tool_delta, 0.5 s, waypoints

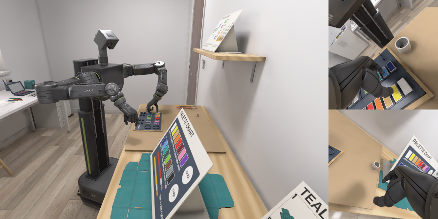R -164 424 885, 0 100 0, 94 0 -33, 27, tips 12 12 105, 13 66 106, 5 37 62, -9 34 56, -18 33 50. L -70 519 1298, 19 98 0, 98 -19 0, 26, tips 13 -12 104, 12 -63 104, 5 -37 62, -9 -34 55, -18 -33 50. Base. Camera 563, 1 36 93, 100 -3 0

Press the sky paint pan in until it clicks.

R501503501500500500499t500500500i500500500m500500500r500500500l500500500 L500504502499500500503i501494502m500501500r500500499l500500500 B500500500
